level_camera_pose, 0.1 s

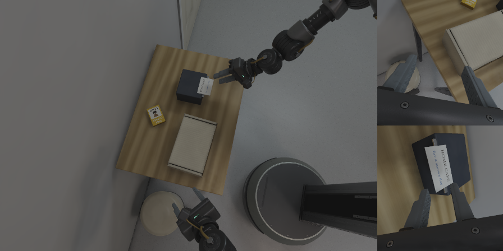R 106 848 453, -80 60 2, -60 -79 15, 32. L -27 757 -19, -40 75 53, 80 0 60, 70. Base. Camera 953, -2 96 28, 100 2 0
R526712363420560502440421515032 L493689245460575553580500560070 B500500500

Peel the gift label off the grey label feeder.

R523715364420561502440421515032
